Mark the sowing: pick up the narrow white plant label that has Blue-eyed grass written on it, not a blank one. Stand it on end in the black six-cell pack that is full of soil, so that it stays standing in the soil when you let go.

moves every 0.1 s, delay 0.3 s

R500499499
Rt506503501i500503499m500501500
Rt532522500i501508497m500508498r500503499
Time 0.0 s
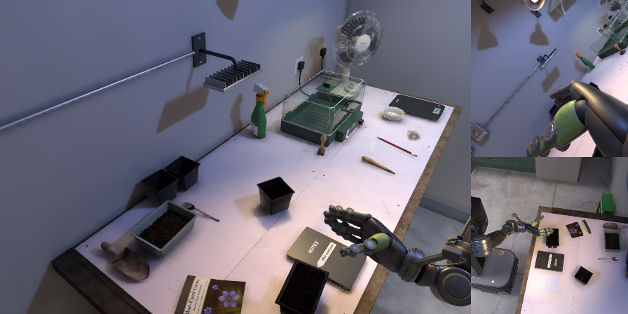C536 R552628368401490496496500600084t516498613i525600610m507602614r489602610l471598591e646592381

Rt551547488i502520488m499521491r498513494l497504498
Rt546568470i503526481m499527486r496521487l494508495
R500500499t514574458i503523481m498525484r494525481l490513489
Rt490555466m499515489l490513487
Ri501505495m499508493l494506494
Rt487511495i499500500m500504496r498505495
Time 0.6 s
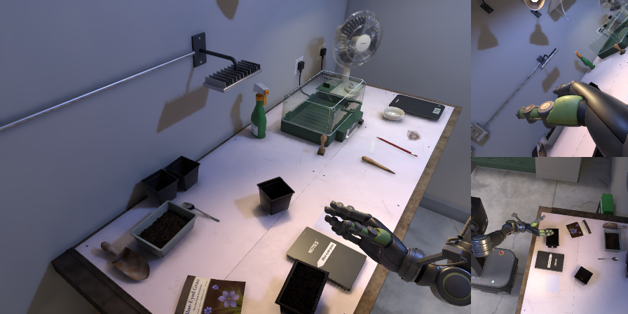C536 R552628368401490496496500600057t573550597i527620598m506625604r486616603l467602588e646592381

Rt493497504i494481514m499483510r499496502
Rt491485510i492453521m499440512r501459514l502480512
Rt484473510i494436515m501419486r505426497l508448509
Rt475465504i498450505m502437466r506428467l513437485
Rt474468497i500473498m502470467r503459457l511454469
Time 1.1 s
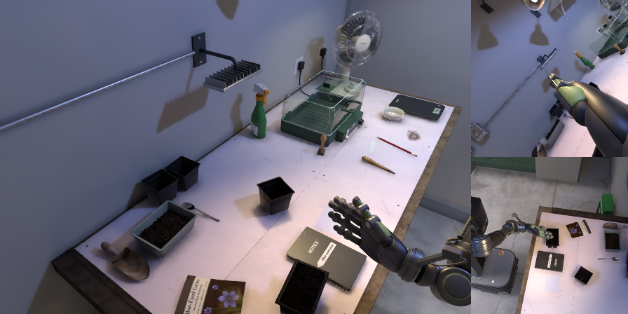C536 R552628368401490496496500600021t556591572i526623596m505634598r482628593l459611580e646592381

Rt482480497m501493485l508482470
Rt490490496m500498494l503497487
Rt494497496i501496499m500499495r500500497l501499495
R499503504504499496500t499498497l500500497
R498509512509498491500t499499498
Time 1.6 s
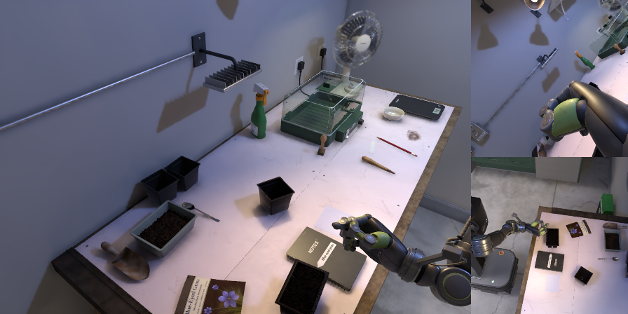C536 R552628368401490496496500600000t529550580i520559612m506551575r488547567l472544564e646592381

R499514519512498487500i500497499
R500516521513498486500t499500500i500497499
R501516520514498485500
R502517519514497485500
R503517519514497485500
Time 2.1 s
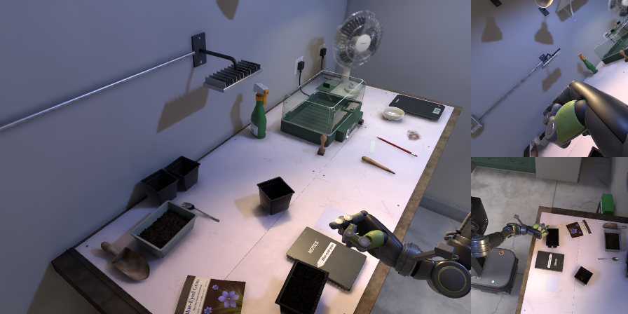C536 R551633373400503493493489599000t523546576i521554610m506550571r487547564l473543558e650590381

R504518518514498485500
R505518516514498485500
R506519515514498485500
R507519514514498485500
R507520513513498485500
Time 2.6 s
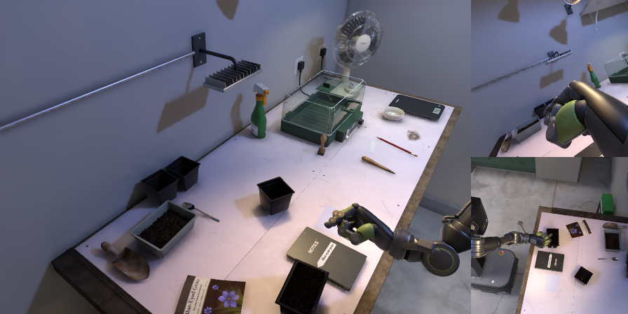C536 R553641382404527492484470594000t523546576i521553610m506550570r487547564l473543558e654588380

R507520511513497485500
R507520510514497485500
R507521508514498485500
R507522507514498486500
R507523506514498486500
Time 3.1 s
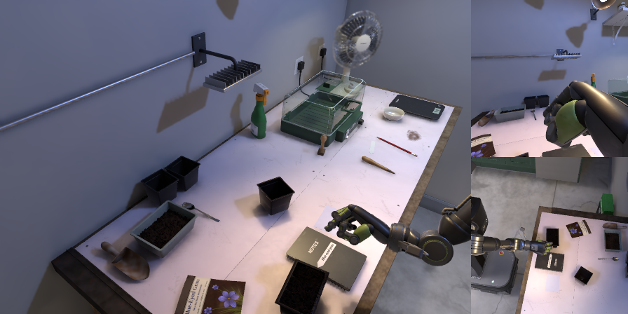C536 R556652390415552497470455584000t523546576i521553610m506550570r487547564l473543558e653585377

R507523506514497485500
R506522505513498485500
R506523505513498485500
R504523504513498486500
R503523504513497486500
